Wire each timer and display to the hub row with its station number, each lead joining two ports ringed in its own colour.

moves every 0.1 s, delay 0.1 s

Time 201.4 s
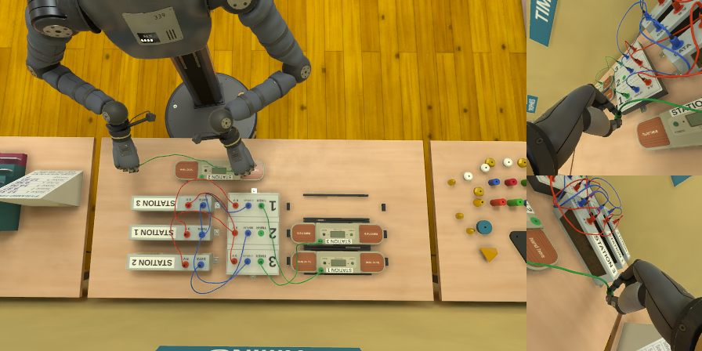C582 R389779299477595478532486406000t516535624i516557626m507545562r490543556l478542551e324745376 L487775294527596493477513596000t515463624i516442626m507455563r490457555l478458551e529745375

R534489501503507477500 L514485459491492522500t502484495i503517494
R534494501504507478500 L514491459490492523500t503481493i504520492e503497497
R534498501504508478500 L514496459490492523500t503478491i504522490
R534502501503508477500e524511513 L514501459491493522500t504476490i504525489
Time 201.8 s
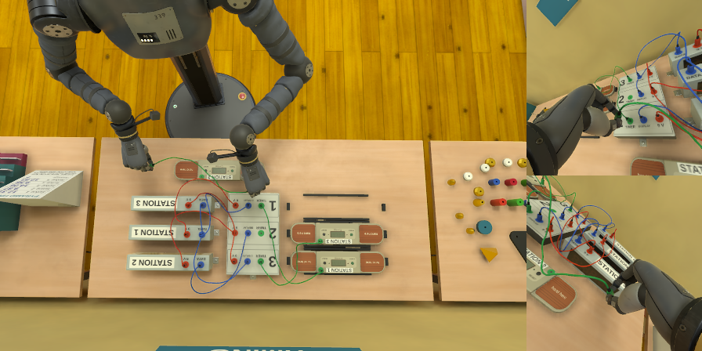C582 R406774300509598485516483403000t516535624i516557626m507545562r490543556l478542551e335751378 L492768275494598481460515591000t515462624i517442626m507455563r490457555l478458551e530743372

R535507501503508477500e523509515 L514507460491493522500t505473488i502528486
R535512501504508478500 L513513460491492523500t507471486i503530485
R534516502504508478500 L512519461491492522500i506529485
R532522501503507478500 L510525466492493519500
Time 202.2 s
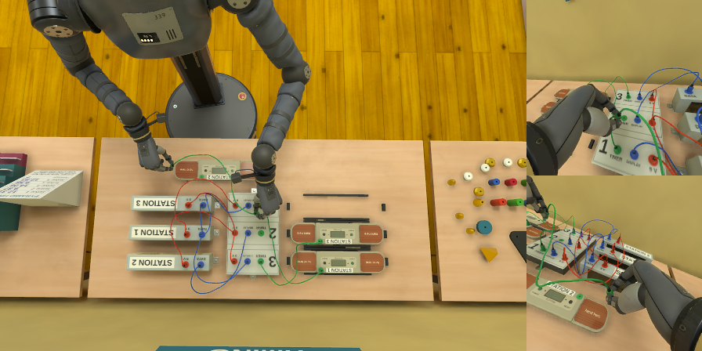C582 R422776300540591487498487401000t516535624i516557626m507545562r490543556l478542551e346756385 L497770256464587466446510583000t513462624i516442626m507455563r490457555l478458551e527744369

R530528500503507480500t502516495i503483493 L508530472493494515500
R525531497502506484500t503519493i504480491e515502506 L505535481495496510500
R519532494501504488500t503522492i504477490e503502492 L503537490497498506500
R510528490501502492500t503525490i504475489e499502485 L500534496
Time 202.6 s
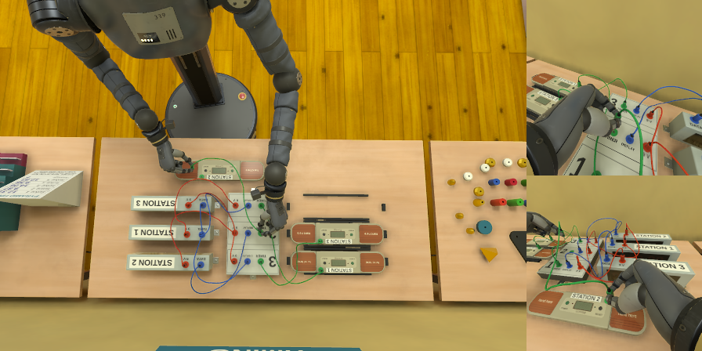C582 R437787300564576486484494401000t516535624i516556626m507545562r490543556l478542551e356758391 L501781243448572454437504578000t513462624i516442626m507455563r490457555l478458551e520746365

R504522489501502496500t504527488i504473486e501502487 L499528499
R501515491t504528487i504471485e502501491 L498520501t508471487i506529486
R500509494t504521492i503478490e502501495 L499513501t508478491i504522490
Rt501513496i502484494r500501499e501501498 L500506501t507486495i502514495m500500499
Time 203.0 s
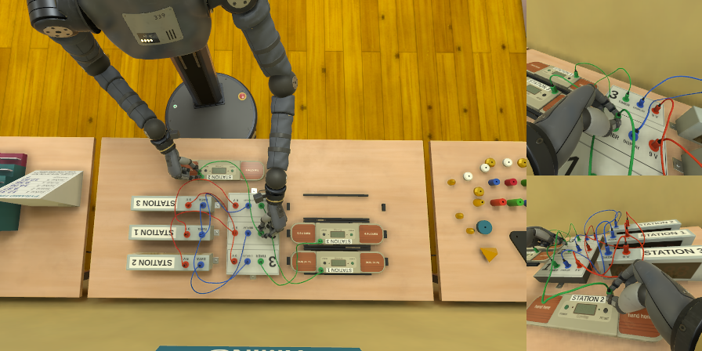C582 R440797295569571485481497402000t515536624i517556626m507545562r490543556l478542551e356759386 L501793242447570453437504577000t513462624i516442626m507455563r490457555l478458551e517747363

R500501499
R500500500r500501500 Lt503485495
hold
hold
